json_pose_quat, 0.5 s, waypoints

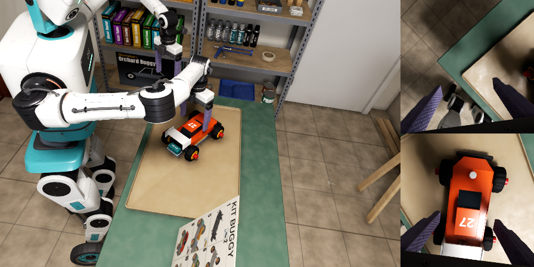R 507 -35 127, 0 0 -100, 64 -76 0, 109. L 422 247 153, 0 0 -100, 65 -76 0, 104. Base. Camera 334 -836 901, 17 67 -72, 98 -15 9
{"right": {"position": [0.507, -0.035, 0.127], "rotation": [0.001, 0.939, 0.343, 0.001], "gripper": 0.109}, "left": {"position": [0.422, 0.247, 0.153], "rotation": [0.002, -0.938, -0.348, 0.001], "gripper": 0.104}, "base": [0.000, 0.000, 0.000]}

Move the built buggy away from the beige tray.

{"right": {"position": [0.507, -0.035, 0.032], "rotation": [0.000, 0.939, 0.343, 0.001]}}
